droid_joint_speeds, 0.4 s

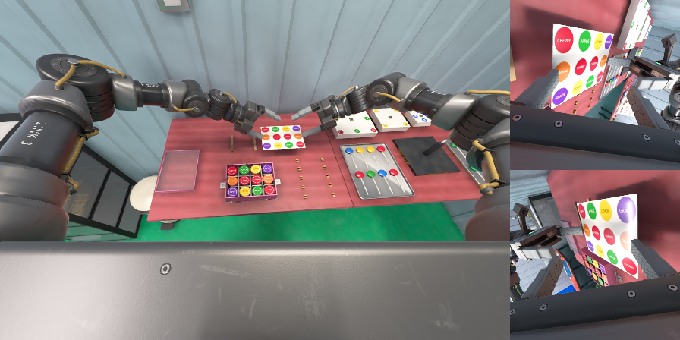R joints 79 41 -95 76 -40 42 -45, 595 -174 113, -4 84 -54, 3 -54 -84, 100. L joints 88 19 -117 84 -6 18 -11, 589 -51 112, 5 -84 -54, 3 -54 84, 100. Torso joints 719. Base. Head 0 60. Camera 117 -1 598, 50 0 -86, 0 -100 0

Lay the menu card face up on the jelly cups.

[-0.19, 0.16, 0.19, 0.77, 0.13, -0.57, 0.31, 0.10, 0.07, 0.38, -0.13, 0.71, 0.07, -0.36, -0.11, 0.09, 0.000, 0.000, 0.000, 0.000, 0.00, 0.00]
